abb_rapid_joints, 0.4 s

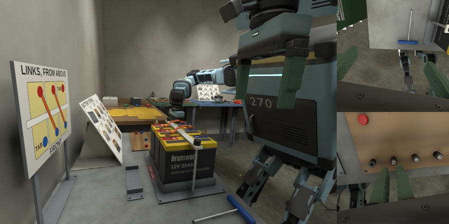R joints 104 93 -103 132 72 -71 46, 308 -413 73, 0 0 -100, -6 -100 0, 13. L joints 139 40 -94 105 109 -96 46, 470 176 334, -1 0 -100, -34 -94 0, 110. Torso joints 396. Base. Camera 751 364 352, -44 -88 -19, -90 44 5
T_ROB_R: MoveAbsJ [104.4,92.7,-102.8,132.3,72.4,-70.7,46.1], vmax, fine, tool0;
T_ROB_R: g_MoveTo 12.7;
T_ROB_L: MoveAbsJ [139.4,39.9,-93.5,105.3,109.3,-95.9,45.8], vmax, fine, tool0;
T_ROB_L: g_MoveTo 109.5;
Set_torso [396.0];
Set_base [0.0,0.0,0.0];

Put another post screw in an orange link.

T_ROB_R: MoveAbsJ [103.4,92.2,-103.4,131.6,71.3,-69.4,46.4], vmax, fine, tool0;
Set_base [0.2,0.0,0.0];
